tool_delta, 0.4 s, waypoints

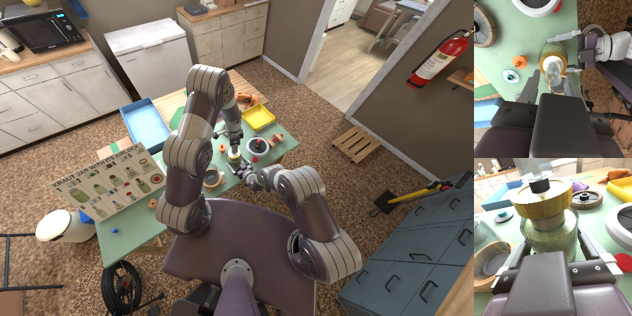R -12 850 470, -54 25 80, 83 0 56, 94. L -16 698 476, 0 100 1, 19 0 -98, 50. Base. Camera 935, 0 87 50, 100 0 0

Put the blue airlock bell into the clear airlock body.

R498500475500500500500 L457516470499500487500
